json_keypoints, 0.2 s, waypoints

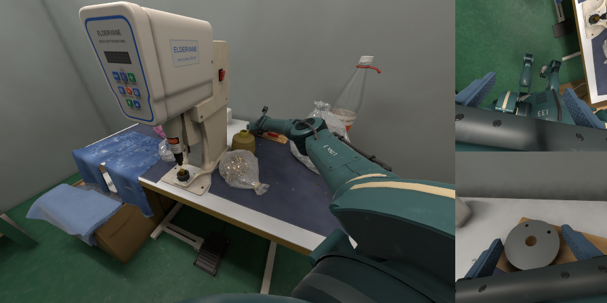R 706 -624 789, 72 -47 -50, -55 -84 1, 96. L 316 156 1237, 0 0 -100, 0 -100 0, 110. Base. Head -32 35. Camera 104 -47 1190, 69 -43 -57, -53 -85 0
{"right": {"points": [619.8, -567.2, 849.5, 738.0, -575.6, 788.5, 674.6, -672.8, 789.4]}, "left": {"points": [316.3, 156.4, 1356.8, 316.5, 91.2, 1236.9, 316.2, 221.2, 1236.6]}, "base": [0.0, 0.0, 0.000], "head": [-0.558, 0.612]}

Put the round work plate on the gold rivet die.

{"right": {"points": [619.3, -566.9, 848.5, 727.0, -592.3, 788.6, 685.5, -655.9, 789.1]}, "base": [-0.1, 0.0, 0.000]}
